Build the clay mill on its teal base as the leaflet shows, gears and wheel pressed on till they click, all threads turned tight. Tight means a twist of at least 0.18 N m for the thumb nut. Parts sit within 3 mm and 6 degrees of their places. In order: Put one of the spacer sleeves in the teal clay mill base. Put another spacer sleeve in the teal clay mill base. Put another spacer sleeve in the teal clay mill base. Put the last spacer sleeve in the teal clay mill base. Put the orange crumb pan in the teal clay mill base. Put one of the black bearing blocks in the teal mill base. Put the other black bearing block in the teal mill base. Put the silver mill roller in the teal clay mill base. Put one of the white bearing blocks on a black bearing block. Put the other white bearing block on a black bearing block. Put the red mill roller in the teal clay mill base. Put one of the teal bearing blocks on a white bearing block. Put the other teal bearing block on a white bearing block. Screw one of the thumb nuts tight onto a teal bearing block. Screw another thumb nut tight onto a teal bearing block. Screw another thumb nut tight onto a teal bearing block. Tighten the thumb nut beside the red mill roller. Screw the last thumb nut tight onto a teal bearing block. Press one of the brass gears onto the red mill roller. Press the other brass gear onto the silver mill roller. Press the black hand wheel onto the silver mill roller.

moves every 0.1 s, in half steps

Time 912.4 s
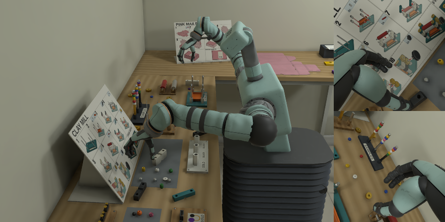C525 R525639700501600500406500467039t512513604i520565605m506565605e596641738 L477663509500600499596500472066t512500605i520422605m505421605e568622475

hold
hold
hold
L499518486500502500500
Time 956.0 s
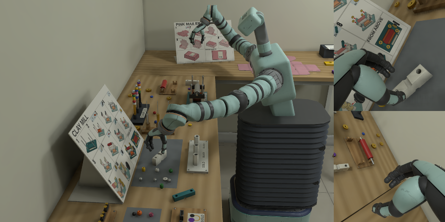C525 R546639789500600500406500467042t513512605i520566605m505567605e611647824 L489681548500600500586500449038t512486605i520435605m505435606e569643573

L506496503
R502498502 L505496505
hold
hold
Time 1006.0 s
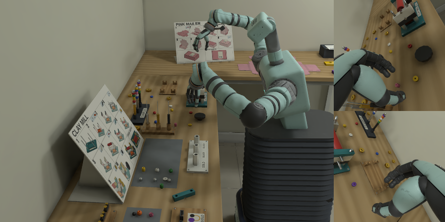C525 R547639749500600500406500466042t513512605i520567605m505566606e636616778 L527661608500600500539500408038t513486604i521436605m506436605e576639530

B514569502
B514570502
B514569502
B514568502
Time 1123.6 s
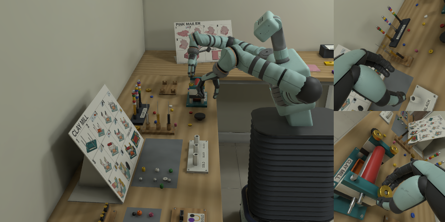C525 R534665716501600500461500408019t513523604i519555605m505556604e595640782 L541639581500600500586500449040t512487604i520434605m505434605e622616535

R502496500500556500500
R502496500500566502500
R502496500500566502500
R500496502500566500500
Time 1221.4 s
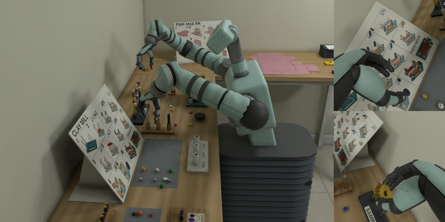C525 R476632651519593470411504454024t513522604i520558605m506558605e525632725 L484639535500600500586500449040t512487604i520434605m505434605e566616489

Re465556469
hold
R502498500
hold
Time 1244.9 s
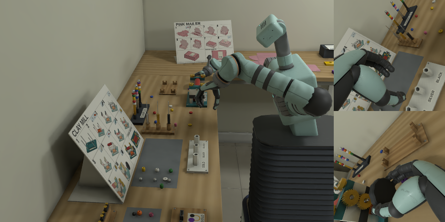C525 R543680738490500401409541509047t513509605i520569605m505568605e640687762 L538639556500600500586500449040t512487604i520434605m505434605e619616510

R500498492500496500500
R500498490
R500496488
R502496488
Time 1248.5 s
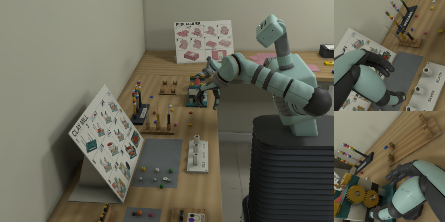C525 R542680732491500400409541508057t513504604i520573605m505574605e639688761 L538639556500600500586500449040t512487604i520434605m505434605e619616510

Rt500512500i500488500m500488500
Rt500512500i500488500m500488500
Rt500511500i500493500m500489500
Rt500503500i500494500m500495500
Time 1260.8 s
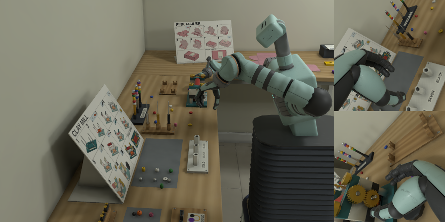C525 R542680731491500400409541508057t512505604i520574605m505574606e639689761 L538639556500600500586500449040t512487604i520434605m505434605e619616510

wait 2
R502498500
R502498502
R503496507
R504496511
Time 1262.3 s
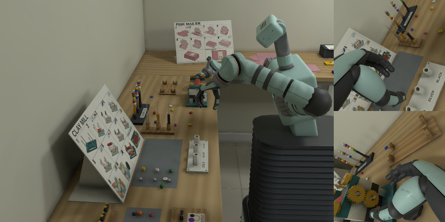C525 R542680732491500400409540508058t512504604i520575605m505575606e639689761 L538639556500600500586500449040t512487604i520434605m505434605e619616510

R502498498
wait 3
Rt500506500i500494500m500494500
Rt500512500i500489500m500489500
Rt500513500i500488500m500488500
Rt500511500i500488500m500488500
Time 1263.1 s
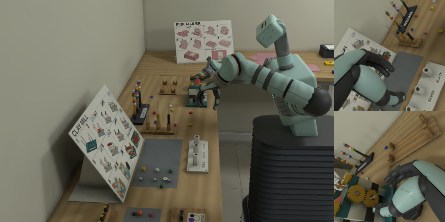C525 R542680732491500400409540508039t512513604i520565605m505565606e639689761 L538639556500600500586500449040t512487604i520434605m505434605e619616510

Rt500502500i500498500m500498499
Rt501512498i499494499m500494498
Rt500502500i500497500m500497500
Rt500502500i500498500m500498500
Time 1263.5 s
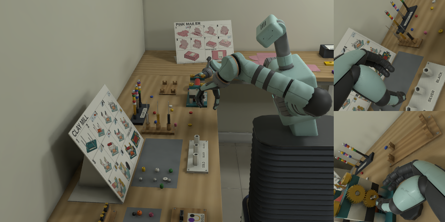C525 R542680732491500400409540508023t513523604i520558605m505558604e639689761 L538639556500600500586500449040t512487604i520434605m505434605e619616510

Rt501511497i499493498m500494498
Rt500502500i500498500m500499500
R501496496t500497501i500501501m500501501
R500496488
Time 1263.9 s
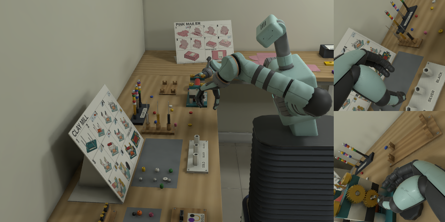C525 R542680731491500400409540508018t513525604i520556605m505556605e639689761 L538639556500600500586500449040t512487604i520434605m505434605e619616510

R501498484
R501498484i500501500
R501496486
R500496488
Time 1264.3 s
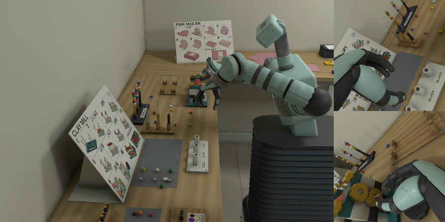C525 R542680728491500400409540508024t513521605i520557606m505557605e639690761 L538639556500600500586500449040t512487604i520434605m505434605e619616510

R502496490
R501496492
hold
R500498498
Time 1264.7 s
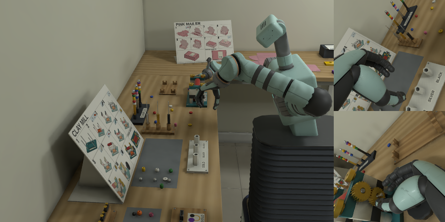C525 R542680726491500400409540508024t513521605i520558606m505557605e639690761 L538639556500600500586500449040t512487604i520434605m505434605e619616510

hold
hold
hold
R503496496
R503496493
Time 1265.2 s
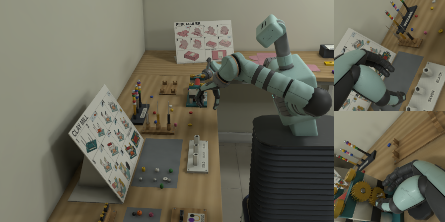C525 R542680726491500400409540508024t513521605i520558606m505557605e639690761 L538639556500600500586500449040t512487604i520434605m505434605e619616510

hold
hold
hold
R501498496
R501498494
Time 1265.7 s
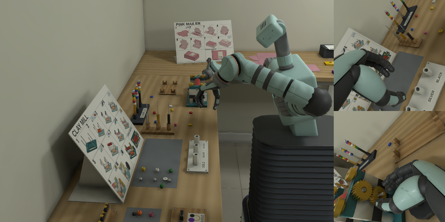C525 R542681725491500400409540508024t513521605i520558606m505557605e639690761 L538639556500600500586500449040t512487604i520434605m505434605e619616510

hold
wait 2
R500496498
R501496494
hold
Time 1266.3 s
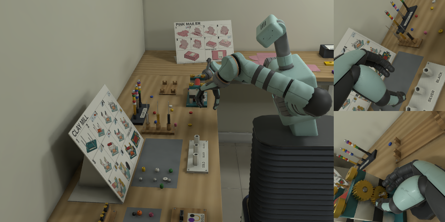C525 R541680724491500400409540508024t513521605i520558606m505557605e639690761 L538639556500600500586500449040t512487604i520434605m505434605e619616510

hold
hold
R504498513t500495500i500505500m500505500
R505498527t500492500i500508500m500508500
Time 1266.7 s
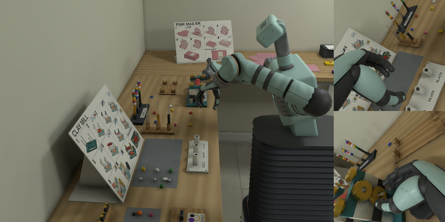C525 R542680726491500400409540508029t513519605i520560606m505560605e639690761 L538639556500600500586500449040t512487604i520434605m505434605e619616510

R505496538
R506494542502500500500
R513484539509496504500
R519472530519492506500
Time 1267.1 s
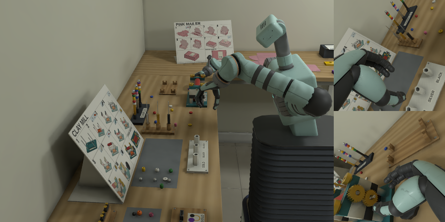C525 R544679735493505400408538508040t513513605i520566606m505565605e639687762 L538639556500600500586500449040t512487604i520434605m505434605e619616510

R521464518527488509500
R521462508530486512500
R520464502532486512500
R520464500532486512500
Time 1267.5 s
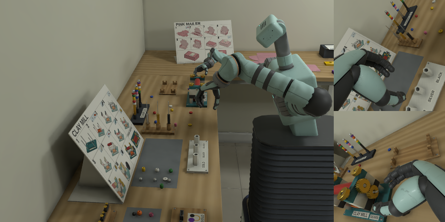C525 R548672737502527404404529507040t513513605i520566606m505565605e639679766 L538639556500600500586500449040t512487604i520434605m505434605e619616510

R519462497532486512500
R519462495533486510500e492468511
R519464495533486510500e494470509
R519464495532486512500
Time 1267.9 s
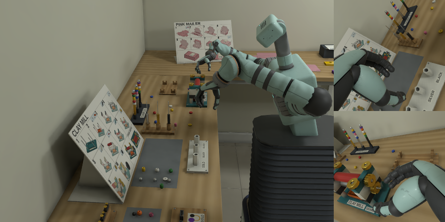C525 R552665736508551414402519502040t513513605i520566606m505565605e639671769 L538639556500600500586500449040t512487604i520434605m505434605e619616510

R521464496532486512500
R521464496532486512500
R520464493533486510500
R520464493531484510500
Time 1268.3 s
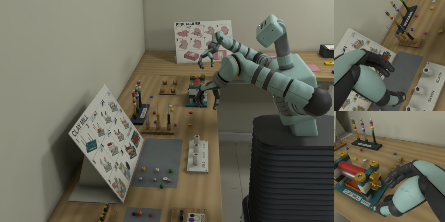C525 R556659736511571431401511496040t513513605i520566606m505565605e639663771 L538639556500600500586500449040t512487604i520434605m505434605e619616510

R522464494530484512500
R522464492532486512500
R522464492532486512500
R520464492532486512500
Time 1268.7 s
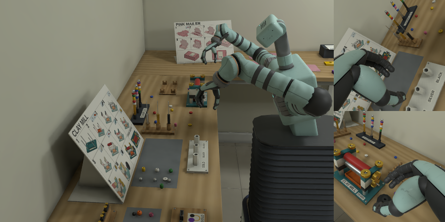C525 R560652735510587452401504487040t513513605i520566606m505565605e639655772 L538639556500600500586500449040t512487604i520434605m505434605e619616510

R520466492533486510500
R522466494531486510500
R522466494530486512500
R522466492532486512500
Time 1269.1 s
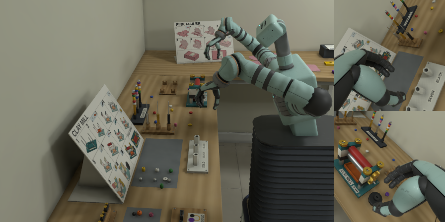C525 R564645734506597475403500477040t513513605i520566606m505565605e638649772 L538639556500600500586500449040t512487604i520434605m505434605e619616510

R522466492533486510500
R522468492531486510500
R520474493527488509500
R515482495519492508500
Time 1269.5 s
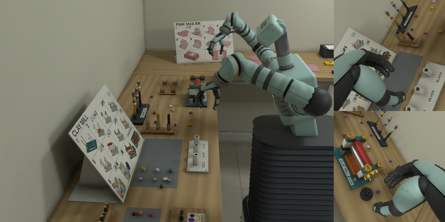C525 R568640733500600498405499468040t513513605i520566606m505565605e638643772 L538639556500600500586500449040t512487604i520434605m505434605e619616510

R509490498509496504500
hold
hold
hold
B501493500
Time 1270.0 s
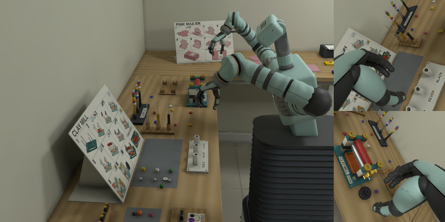C525 R568639733499600500406499467040t513513605i520566606m505565605e638642772 L538639556500600500586500449040t512487604i520434605m505434605e619616510

B504482500
R503500507 B507470500
B509460500
B511450500
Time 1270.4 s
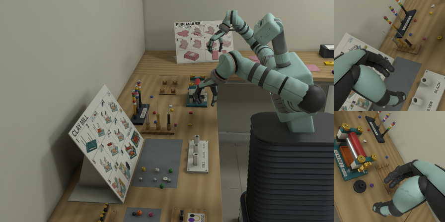C525 R567639745499600500406500467040t513513605i520566606m505565605e637643784 L537639567500600500586500449040t512487604i520434605m505434605e617616522

B512443500
B513440500
B514439500
B513441499
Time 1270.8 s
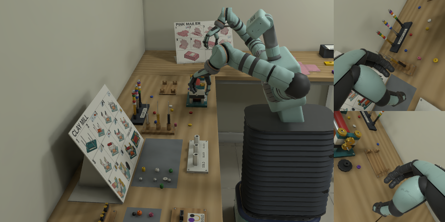C525 R564639772499600500406499467040t513513605i520566606m505565605e633642810 L534639594500600500586500449040t512487604i520434605m505434605e615616548

B512445499
B511452500
B509461500
B506472500
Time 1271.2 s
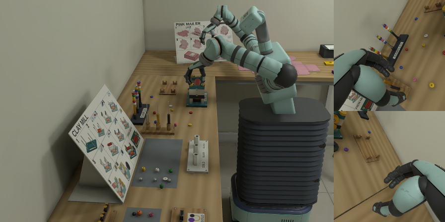C525 R561640795499600499406499467040t513513605i520566606m505565605e631642832 L531639617500600499586500449040t512487604i520434605m505434605e612616570

B503485500
hold
hold
hold
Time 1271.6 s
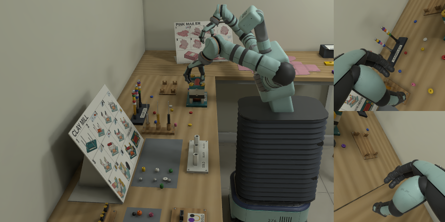C525 R561639797499600500406499467040t513513605i520566606m505565605e630642836 L530639619500600500586500449040t512487604i520434605m505434605e612616574

hold
hold
hold
hold
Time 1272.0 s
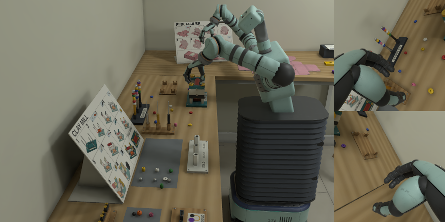C525 R561639798499600500406499467040t513513605i520566606m505565605e630642836 L530639620500600499586500449040t512487604i520434605m505434605e611616574

hold
hold
hold
L502494531t500501500i500499500m500499500
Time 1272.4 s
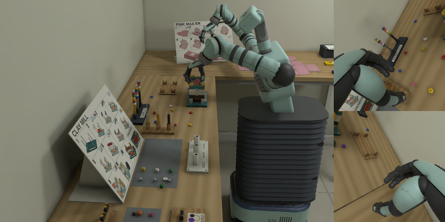C525 R561639797499600500406499467040t513513605i520566606m505565605e630642836 L530639620500600500586500449040t512487604i520434605m505434605e611616574

L504490564
L508488587
L513490602
L517492607500496500500
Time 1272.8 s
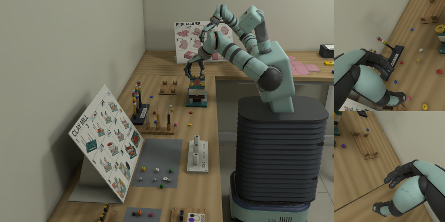C525 R561639797499600500406499467040t513513605i520566606m505565605e630642836 L532637637500600499586500449042t512488604i520433605m505433605e596622574

L517494607502490500500
L517498607502486500500
L517500607502484500500
L517502607502484500500
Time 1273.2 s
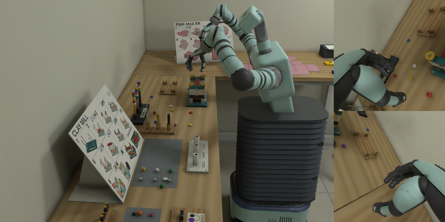C525 R561639797499600500406500467040t513513605i520566606m505565605e630642836 L535637661500600499591500458042t512488604i520433605m505433605e573623585

L517506607502484500500
L517510605502484500500
L517512603502484500500
L516518601502484500500
